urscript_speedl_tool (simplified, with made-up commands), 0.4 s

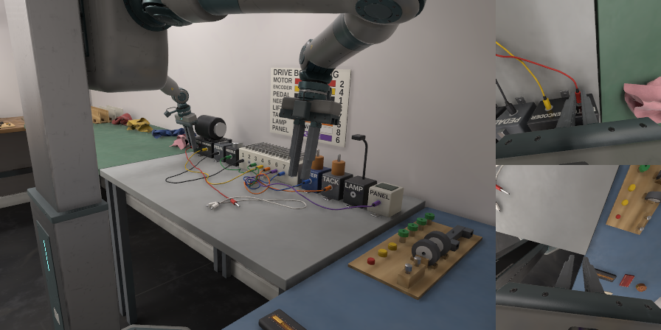R 118 248 788, -15 98 -16, 76 1 -65, 22. L -271 414 1752, 18 97 15, -66 0 75, 13. Base. Camera 460, 0 28 96, 100 0 0

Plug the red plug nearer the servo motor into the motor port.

right: speedl(in_tool([0.000, -0.001, 0.000, 0.00, 0.00, 0.00]), a=5)
right: rq_move(212)
left: speedl(in_tool([0.000, 0.000, 0.000, 0.00, 0.00, 0.00]), a=5)
left: rq_move(255)
set_base([0.000, 0.000, 0.000])
